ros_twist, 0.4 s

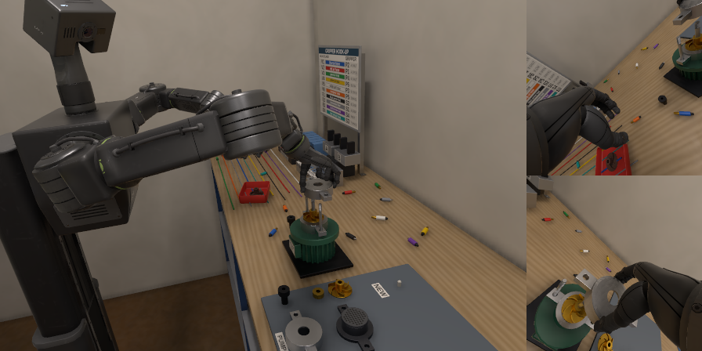R 571 -25 227, 0 0 -100, 100 0 0, 69, tips 12 -1 105, 20 80 106, 5 80 105, -8 35 47, -18 35 42. L 453 273 240, 0 0 -100, -100 0 0, 32, tips 12 -17 104, 20 -61 105, 5 -62 105, -8 -34 56, -18 -33 50. Base. Camera 285 -818 604, 17 91 -37, 97 -22 -9

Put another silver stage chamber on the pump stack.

right_twist: {linear: {x: -0.005, y: 0.022, z: -0.015}, angular: {x: 0.00, y: 0.00, z: 0.00}}
right_gripper: {position: 0.054}
right_thumb: {thumb_x: 0.000, thumb_y: 0.000, thumb_z: 0.000}
right_index: {index_x: 0.000, index_y: 0.000, index_z: 0.000}
right_middle: {middle_x: 0.000, middle_y: 0.000, middle_z: 0.000}
right_ring: {ring_x: 0.000, ring_y: 0.000, ring_z: 0.000}
right_little: {little_x: 0.000, little_y: 0.000, little_z: 0.000}
left_twist: {linear: {x: 0.000, y: 0.000, z: 0.000}, angular: {x: 0.00, y: 0.00, z: 0.00}}
left_gripper: {position: 0.032}
left_thumb: {thumb_x: 0.000, thumb_y: 0.000, thumb_z: 0.000}
left_index: {index_x: 0.000, index_y: 0.000, index_z: 0.000}
left_middle: {middle_x: 0.000, middle_y: 0.000, middle_z: 0.000}
left_ring: {ring_x: 0.000, ring_y: 0.000, ring_z: 0.000}
left_little: {little_x: 0.000, little_y: 0.000, little_z: 0.000}
cmd_vel: {linear: {x: 0.000, y: 0.000}, angular: {z: 0.000}}
